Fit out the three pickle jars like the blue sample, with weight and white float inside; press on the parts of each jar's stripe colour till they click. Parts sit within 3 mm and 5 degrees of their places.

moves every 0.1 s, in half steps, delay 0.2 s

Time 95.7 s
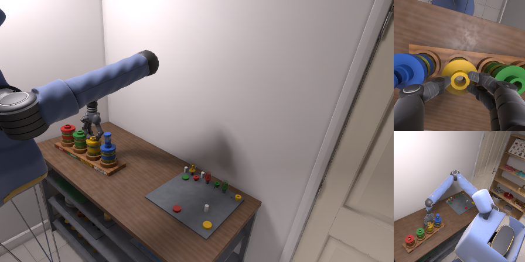C526 R355695602498600501412497547036t500470676i515529677m485528677e443562554

R497470496t500499501i500501501m500502501
R502442496500496500500i500500501e508464484
R511416496500490500500e513442471
R529402494500484500500e526432455
R550408488500480500500e540438442
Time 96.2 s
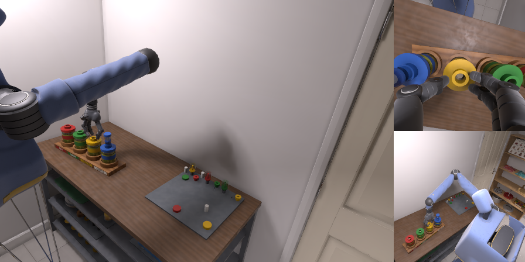C526 R356687601498600501411497546042t500467676i515532678m485531678e445554550

R576426483500478500500e554452430
R593446479498474499500m500501500e561464425
R603468477498472499500e562476423
R606480476498472499500e562486423
R608492475498470499500e561496425
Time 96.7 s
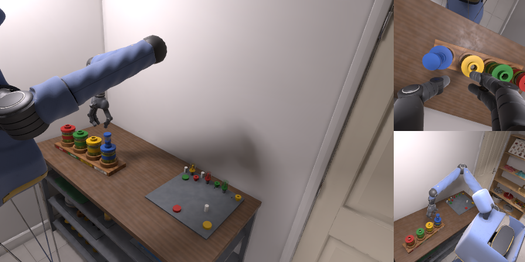C526 R374668597497600501404497527041t500467677i515531678m485531678e458542532

R609500474498470499500e559502426
R608506475501468498500e553504430
R608512475501466498500e546508433
R607516475499466497500e546512435
R607520475499466497500e541516440
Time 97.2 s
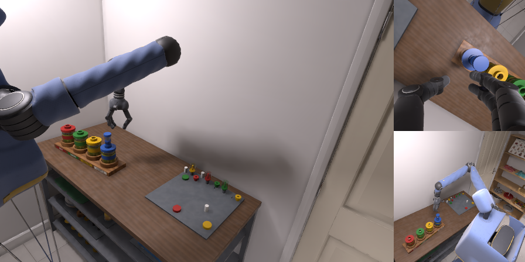C526 R404667591497600500400497499042t500467677i515531678m485532678e473541512

R606526476501464498500e538516443
R606530476501464498500e534518445
R604530476501464498500e533524447
R602530475501462498500e541548444
R604530476501462498500e541554446
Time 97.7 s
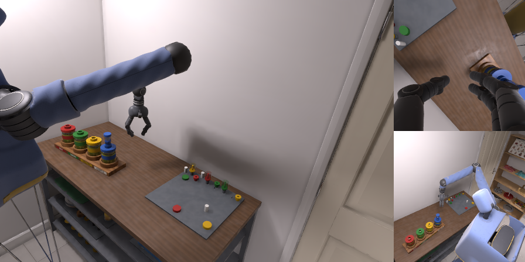C526 R435675585497600499407497464042t500467677i515531678m485532678e483545497

R605532474499464497500e530538454
R604532476499464497500
R603532477501464498500e527546457
R604530476501466498500e527550455
R605532474501468498500e520536463
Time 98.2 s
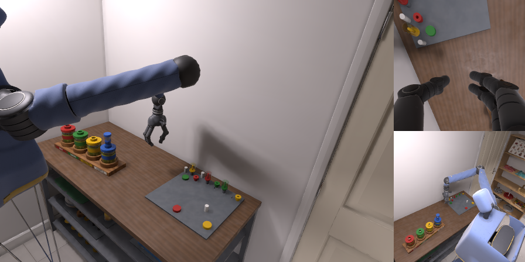C526 R463684579497600498424497436042t500467677i515531678m485532678e492556484

R604530476501468498500e513524471
R604530476501468498500e517546473
R604530476499470497500
R603536473501472498500
R601540478501474498500e510540487
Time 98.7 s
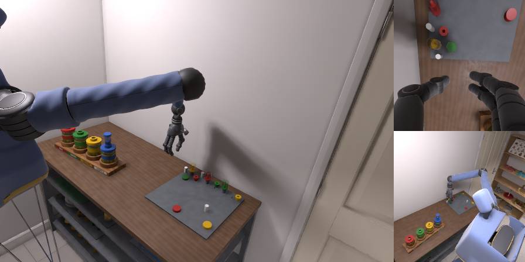C526 R492693573498600497445496417042t500467677i515531678m485532678e497565474

R595550476501474498500e511554490
R587562479501476498500e509558500
R574572484501480498500e508568502
R550574488502486496500e505562509
R526570492502490496500e501552518
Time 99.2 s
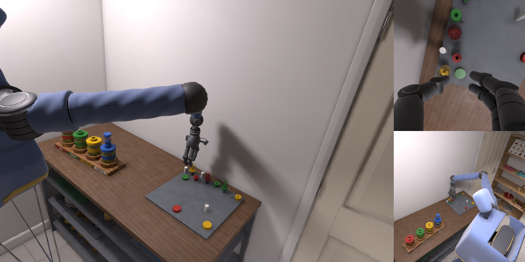C526 R514706568498600497463496407042t500467677i515531678m485532678e499577472

R508548497
R498528499501498498500
R496512498
R496504500
hold
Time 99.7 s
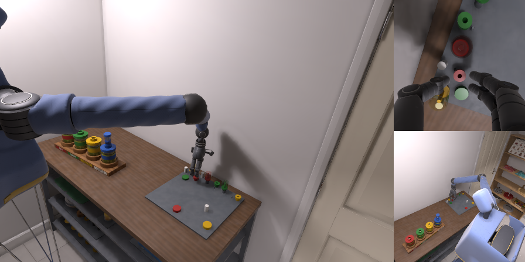C526 R520720567499600497469497405042t500467677i515531678m485532678e499584474

hold
hold
R498508499
R498518499
R498524499
R497520501
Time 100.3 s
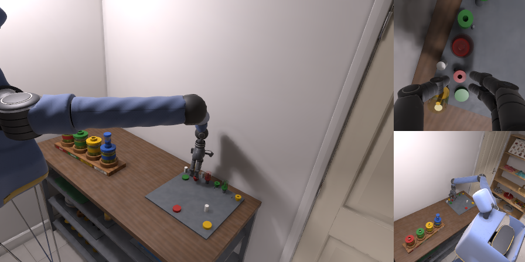C526 R520723567499600497469497405042t500467677i515531678m485532678e499586474

R496514498
R496504498t500504500i500496500m500495500
R496500498t500511500i500489500m500488500
R496500500t500503499i500497499m500497499
Rt500502500i500498500m500497500
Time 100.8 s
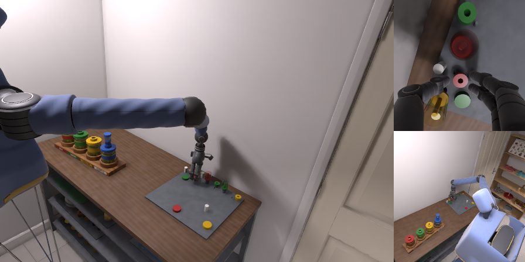C526 R520727567499600497469497405037t500470677i515529678m485529678e499588475

R498500499t500501500i500499500m500499500
Rt500507499i500495499m500494499
Rt500511497i500492498m500491498
R496498498t500510497i500492498
Rm500492498
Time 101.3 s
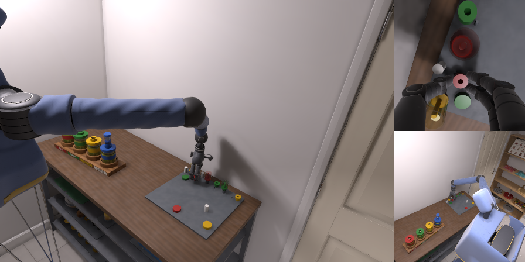C526 R520728567499600497469497405025t500476676i515524678m485523678e499588475

Rt500510497i500492498m500491498
Rt500511496i500491497m500491497
R498494499t500512496m500491497
R498484499
R496466500500502500500m500491497
R490438502500506500500
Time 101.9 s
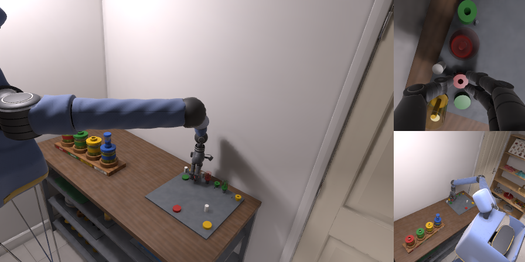C526 R520727567499600497469497405023t500477676i515523677m485522678e499588475

R482412505500510500500
R464400510500514500500e499460493
R444402516500516500500e497458496
R423418524500518500500e495466506
R407436529499518502500
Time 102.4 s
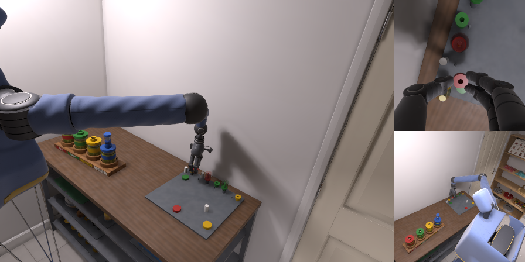C526 R514706569499600498460498408023t500477676i515523677m485522678e499578471

R396454533497520501500
R391462535497522501500
R387474534499522502500
R387476534500522500500e490496541
R387480534500524500500e486490549
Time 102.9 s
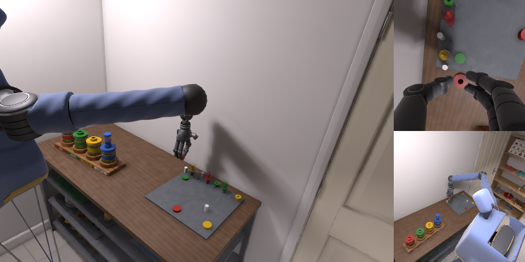C526 R491695576499600498445498416023t500477676i515523677m485522678e498574476

R386480537499524502500e479470559
R386484535501526503500e477472560
R386484535499526502500e479488559
R387486534499528502500e479502559
R386486535502528501500e476504562
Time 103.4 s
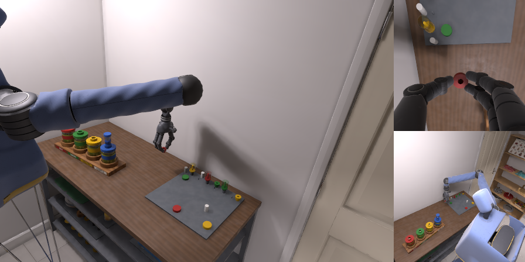C526 R459691586499600498427498432023t500477676i515523677m485522678e492569491

R387486534502528501500e474500561
R387484534499528502500e463474571
R387484534499528502500e456472575
R386484535500528500500e457488573
R386484535502528501500e462506566
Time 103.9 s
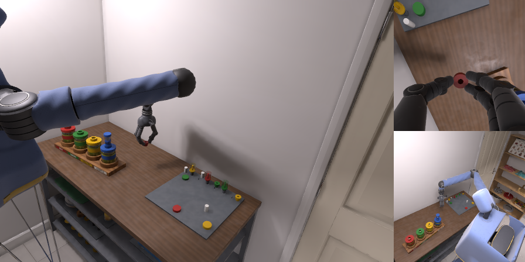C526 R433688594498600498413497451023t500477676i515523677m485522678e483564509

R387486534502530501500e460506567
R388486532499530502500e455504569
R387486534499528502500e446500574
R386484535500528500500e435474573
R385486533500528500500e431474572
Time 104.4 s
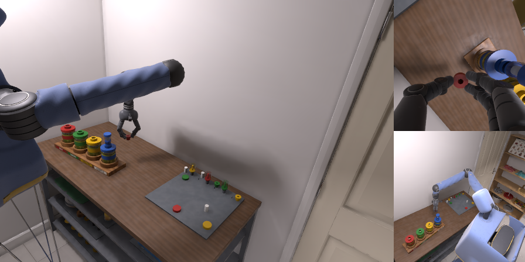C526 R404685603498600499403498475023t500477676i515523677m485522678e470563528

R385484533502528501500e433488568
R387484534502528501500
R389484534502526501500
R389486534500526500500
R387486534500526500500e416486562
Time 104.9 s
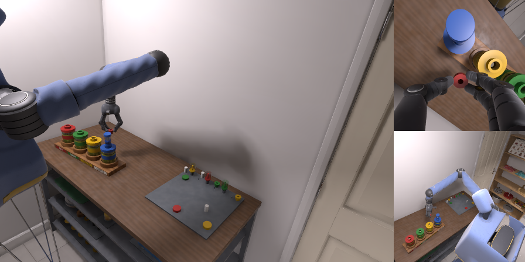C526 R375682612498600500400498501023t500477676i515523677m485522678e452560546

R386486535502524501500e407468558
R385486533502522501500e411480554
R387484534502522501500e416502552
R387486534499522502500e415512551
R389486534499522502500e412512547
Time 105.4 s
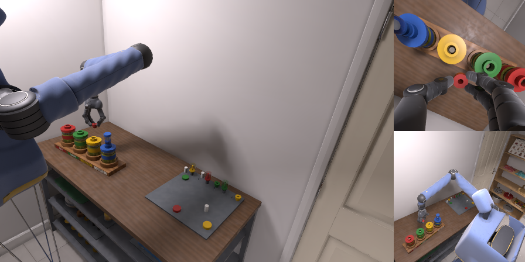C526 R343679622498600501403498524023t500477676i515523677m485522678e428556562

R387488534502520501500e408514546
R385488533502518501500e405514542
R387494534502516501500e402516540
R392506533502514501500
R413526526503512499500
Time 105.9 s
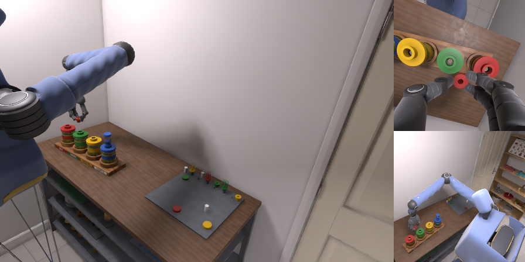C526 R314676631498600501409498541023t500477676i515523677m485522678e403559573

R440542516502510501500
R470540508
R490526502
R501512498
R500504496
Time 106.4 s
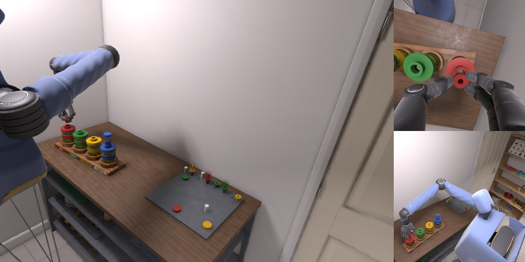C526 R300684635498600501412497547023t500477676i515523677m485522678e390567578

hold
R499500497
hold
hold
hold
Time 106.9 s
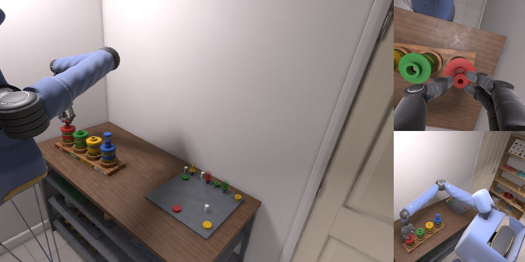C526 R300686635497600502412497547023t500477676i515523677m485522678e391567579

hold
hold
R502498496
hold
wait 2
R496504498
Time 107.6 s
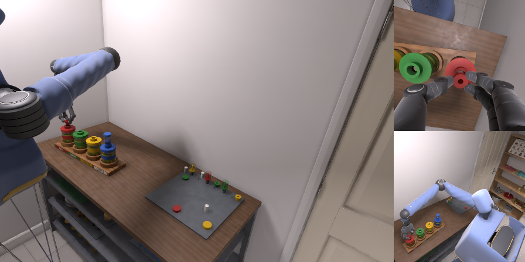C526 R301686635497600502412497547023t500477676i515523677m485522678e391567578

R495510497
R495518497
R498522499t500509497i500494499m500493498
R498518499t500503499i500498499m500498499
R499510497501500498500t500499500i500501500m500501500e490502502
R499504497t500498500i500502500m500502500
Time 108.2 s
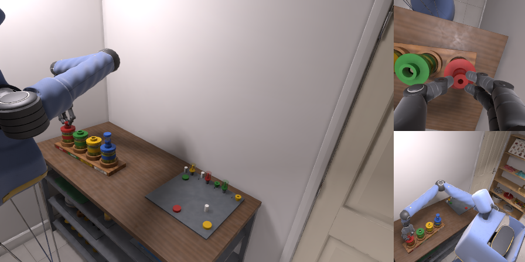C526 R300690635497600501412497547024t500477676i515523678m485522678e390571579

Rt500497500i500503500m500503500
R499500497t500496500i500504500m500504500
R499498497
R499490497t500497500m500503500
R499478497t500504500i500496500m500495500
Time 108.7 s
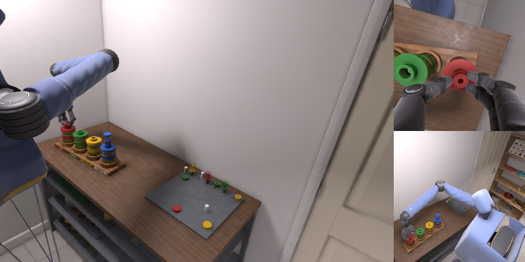C526 R300691635498600502412497547032t500472676i515527678m485527678e390570579

R502472496t500511500i500489500m500488500
R502474496498500499500t500511500i500489500m500488500
R502484496t500510500i500489500m500493500
R501494498t500503499i500498499m500497499
R501500498t500502500i500498500m500496500
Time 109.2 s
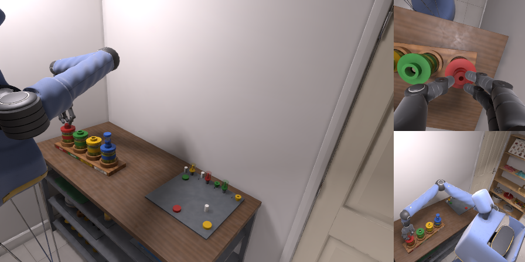C526 R300686634498600501412498547012t500482676i515517678m485517678e390567579

R498502499t500502499i500498499m500497499
R499504497t500507498i500494499m500495498
R499506497t500499500i500501500m500499500
R499510497t500502499i500498499m500497499
R498512499t500498501i500500501m500501501
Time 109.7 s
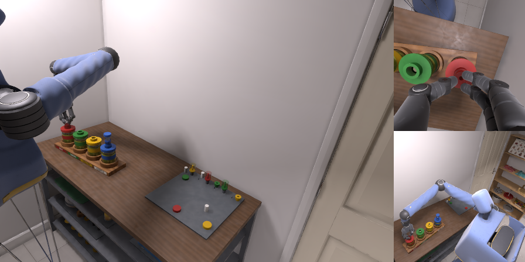C526 R301687634498600501412498547003t500487675i515513677m485512677e390568579

R499514497t500502500i500498500m500499500
R501518498t500506498i500496499m500497499
R502518496t500510496i500494498m500494498
hold
hold
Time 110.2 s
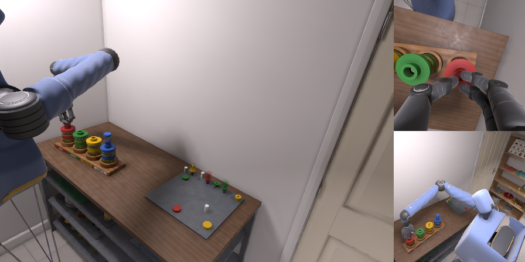C526 R300689635498600501412497547000t500489675i515510675m485508675e390569579

hold
R498520499m500499500
R496524498
R496528498
R498534499
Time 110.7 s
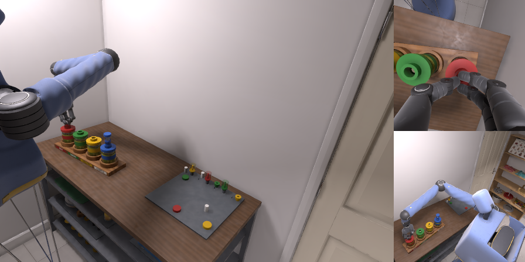C526 R301689634498600501412498547000t500491674i515507674m485506674e390570579

hold
hold
R499504497m500500501
R507474494t500499500i500504502m500505502e514480493
R528454487502504501500t500488502i500514504m500515504e540468485
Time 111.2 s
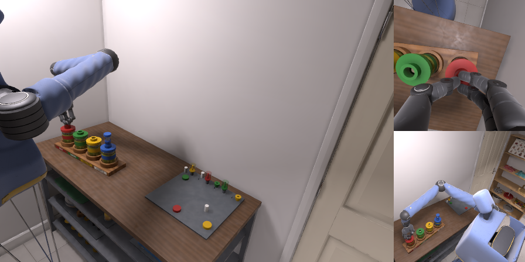C526 R301689634498600501412498547000t500491673i515507673m485506673e390570579

R553444476502506501500t500479504i500520504m500521504e561460478
R582462465500508500500t500482503i500517503
R599482462500508500500t500489501m500510501e589466464
R607496464500510500500i500504500e587460459
R608502467498510499500e587474459
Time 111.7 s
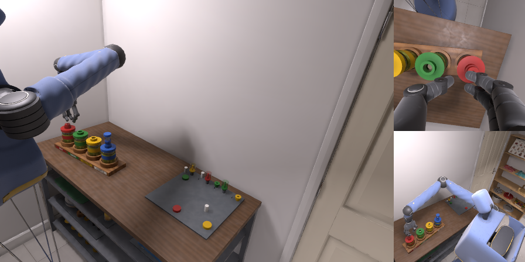C526 R317681629498600502414497552033t500471677i515527678m485527678e406561573

R605506463497510501500e593494457
R605506463498512499500e594502455
R605504463500512500500e591504452
R605504465498512499500e587506450
R605506465498514499500e584506447
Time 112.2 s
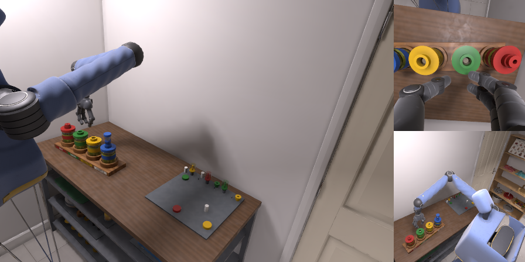C526 R345682620498600502420497560036t500470676i515529678m485529678e431557561

R603506464498514499500e581508445
R603504464500514500500e579502440
R605504465500514500500
R605506463499514497500
R605506465499514497500
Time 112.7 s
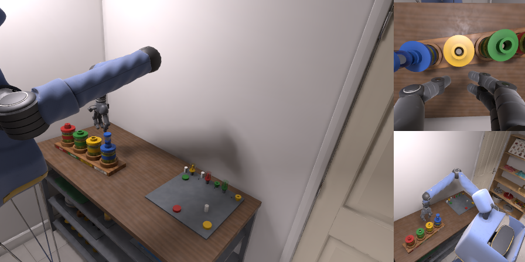C526 R374684611498600502428497570036t500470676i515529678m485529678e453557545

R605504465500516500500e568508430
R605504465500516500500e565506427
R605504463498516499500e561506427
R603504464498516499500e559510426
R605504465501516498500e554510426
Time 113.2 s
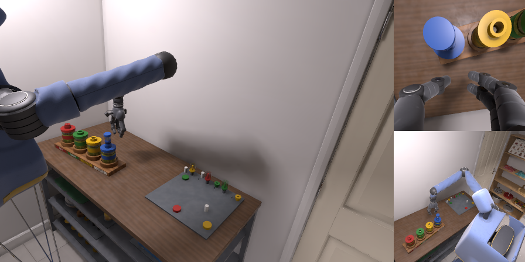C526 R399685603498600502437497578036t500470676i515529678m485529678e471559526

R605504465501516498500e551510424
R603504464501516498500e545510426
R603504464498518499500e543512427
R605504465498518499500e541514426
R605504465500516500500e539522426
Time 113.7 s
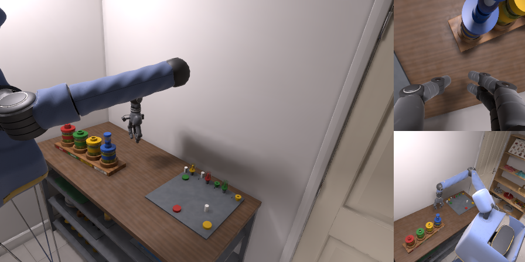C526 R430687594498600503451497587036t500470676i515529678m485529678e484560506

R605504463501516498500e540532424
R604504462499516497500e535530430
R603504464499516497500e528522436
R605502465501516498500e522514439
R605502465501516498500e520512439
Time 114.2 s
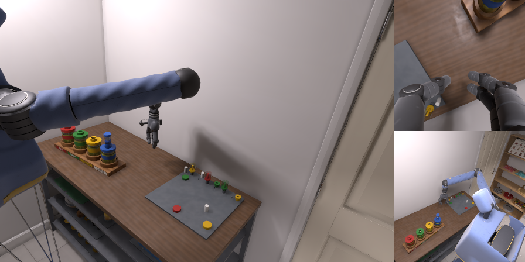C526 R455689585499600502463497593036t500470676i515529678m485529678e493566486

R605502465501516498500e516514446
R605504465498516499500e515514449
R604504462498516499500e512514455
R605504463501514498500e511514457
R605504465501514498500e510514460
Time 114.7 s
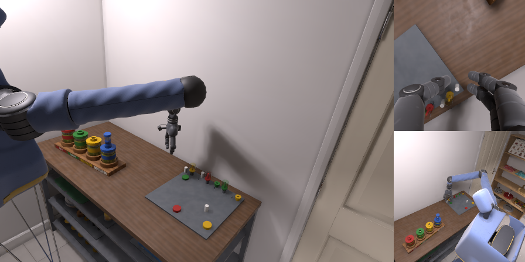C526 R484690577499600502477497597036t500470676i515529678m485529678e498568471

R603504464501514498500e508516468
R603504464499514497500e506514472
R605504465499514497500e505512480
R605506465501512498500e504514486
R603514464501512498500e504520491
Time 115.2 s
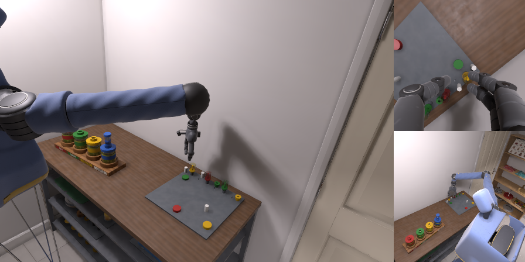C526 R515693567499600503491497600036t500470676i515529678m485529678e500571462

R601522463499512497500e503520499
R597532466499510497500e502526510
R591542470501508498500e502532514
R579562473501508498500e501540521
R564574477499508497500e501550527
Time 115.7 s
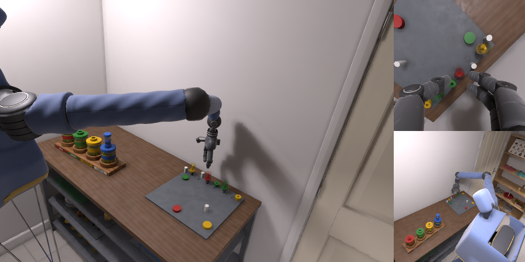C526 R539699559499600503499497600036t500470676i515529678m485529678e501576461

R540576485500506496500e501562527
R519568493502504496500e503568512
R504550497e500554509
R497530496501502498500e499536511
R494510499
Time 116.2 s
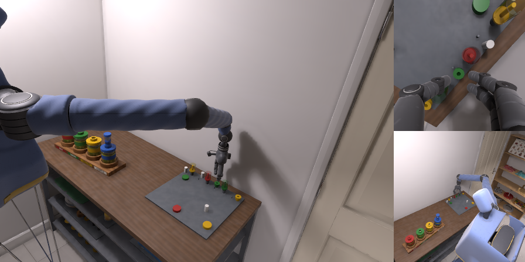C526 R552718555500600503505497600036t500470676i515529678m485529678e501589464

R496500500
hold
hold
hold
hold
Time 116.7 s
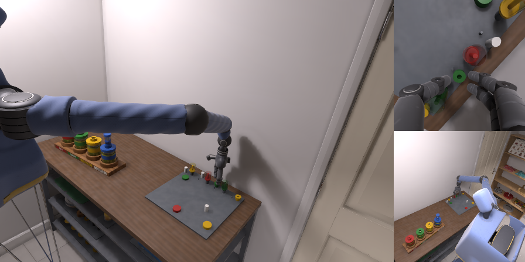C526 R552721555500600503505497600036t500470676i515529678m485529678e501590464

hold
R494494499
R493494501
hold
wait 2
R499508497t500497500i500503500m500503500
